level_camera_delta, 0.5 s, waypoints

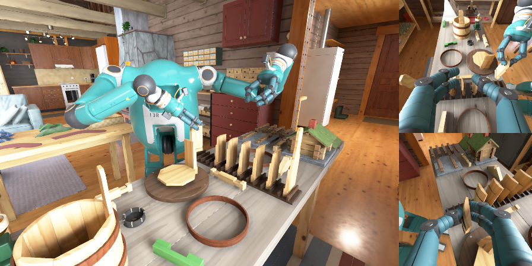R -15 189 681, 69 65 31, 42 -1 -91, 4, tips 0 -10 144, 12 11 146, -12 12 146. L 182 86 622, -60 64 -48, -62 1 78, 22, tips 0 20 145, 12 -19 147, -12 -19 147. Base. Camera 364, 0 31 95, 100 1 0

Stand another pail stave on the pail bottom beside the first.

R442516472500541499496t500527482i500478488m500477489 L500500500500500500501t500500501i500500500m500500500 B500500500
